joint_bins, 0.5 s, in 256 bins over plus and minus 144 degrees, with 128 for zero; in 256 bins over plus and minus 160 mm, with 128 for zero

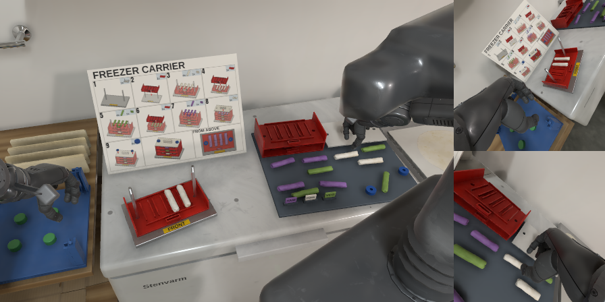R joints 55 88 -76 109 49 -46 59, 414 -484 75, 0 0 -100, 95 -32 0, 14, tips 15 27 124, 15 68 125, 6 43 74, -10 40 66, -21 39 59. L joints 99 62 -102 93 107 -50 -22, 513 280 194, 0 0 -100, -68 73 -1, 31, tips 15 -24 124, 23 -70 125, 6 -70 125, -10 -40 66, -21 -39 60. Torso joints 355. Base. Camera -43 246 782, 61 -39 -69, -54 -84 0

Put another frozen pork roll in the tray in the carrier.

127 127 127 127 126 130 129 36 128 128 128 128 128 128 128 128 128 128 128 128 128 128 128 128 128 128 128 128 128 128 84 128 128 128 128 128 128 128 128 128 128 128 128 128 128 128 128 128 128 128
